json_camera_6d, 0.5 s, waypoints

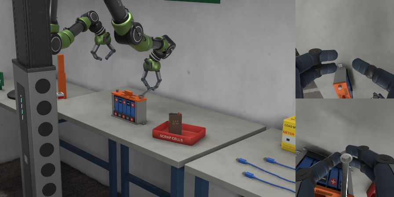R 19 -58 2286, -3 98 18, 97 7 -23, 8, tips 0 -13 144, 12 10 145, -12 13 145. L -242 -210 2410, 0 96 27, 91 -11 40, 22, tips 0 20 130, 12 -19 131, -12 -19 131. Base. Camera 708, 0 -96 -27
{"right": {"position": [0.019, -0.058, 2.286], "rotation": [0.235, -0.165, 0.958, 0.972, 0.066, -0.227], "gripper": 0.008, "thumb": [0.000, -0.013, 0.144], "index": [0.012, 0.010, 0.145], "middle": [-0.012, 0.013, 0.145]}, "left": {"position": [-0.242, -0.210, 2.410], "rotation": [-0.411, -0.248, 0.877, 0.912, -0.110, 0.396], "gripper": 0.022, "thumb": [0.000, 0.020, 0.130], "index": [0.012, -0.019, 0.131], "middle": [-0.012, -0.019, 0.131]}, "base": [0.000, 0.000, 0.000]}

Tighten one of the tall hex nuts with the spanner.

{"right": {"position": [0.018, -0.052, 2.275], "rotation": [0.234, -0.158, 0.959, 0.972, 0.064, -0.227], "gripper": 0.000, "thumb": [0.000, 0.012, 0.131], "index": [0.012, -0.004, 0.139], "middle": [-0.012, -0.011, 0.132]}, "left": {"position": [-0.242, -0.210, 2.410], "rotation": [-0.411, -0.249, 0.877, 0.912, -0.110, 0.396], "gripper": 0.022, "thumb": [0.000, 0.020, 0.130], "index": [0.012, -0.019, 0.131], "middle": [-0.012, -0.019, 0.131]}, "base": [0.000, 0.000, 0.000]}
